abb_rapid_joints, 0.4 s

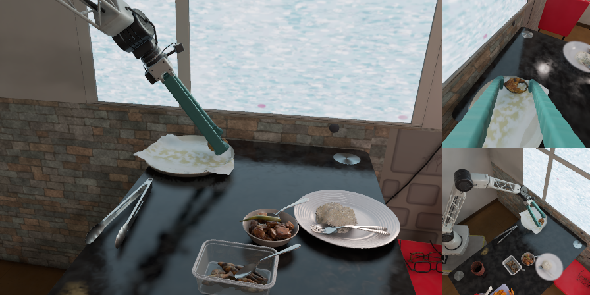R joints -20 28 97 -43 37 76, 1042 184 825, 52 -24 -82, -42 -91 0, 96. Torso joints 192. Camera 391 -792 1324, 52 75 -41, 83 -56 1
MoveAbsJ [-20.2,27.8,97.1,-42.9,36.8,76.1], vmax, fine, tool0;
g_MoveTo 96.4;
Set_torso [191.5];

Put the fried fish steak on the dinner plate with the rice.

MoveAbsJ [-12.2,24.9,94.5,-26.6,34.4,47.0], vmax, fine, tool0;
g_MoveTo 91.0;
